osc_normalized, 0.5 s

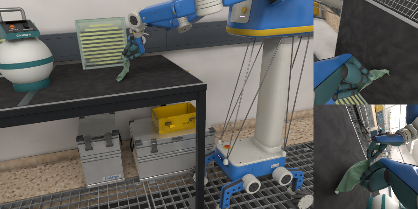R 673 -219 950, 56 -12 -82, 22 98 0, 0, tips 17 46 122, 23 55 125, 5 53 125. L 678 -104 949, 66 -45 -60, 74 27 61, 0, tips 10 -44 125, 22 -48 125, 3 -52 127. Base. Camera 818 1095 1172, -21 -90 -37, -97 25 -6

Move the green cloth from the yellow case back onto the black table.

[-0.372, -0.001, -0.241, -0.014, -0.091, 0.002, 1.00, 0.000, 0.000, 0.000, 0.000, 0.000, 0.000, 0.000, 0.000, 0.000, -0.378, 0.000, -0.238, 0.000, 0.000, 0.000, 1.00, 0.000, 0.000, 0.000, 0.000, 0.000, 0.000, 0.000, 0.000, 0.000, 0.000, 0.000, 0.000]
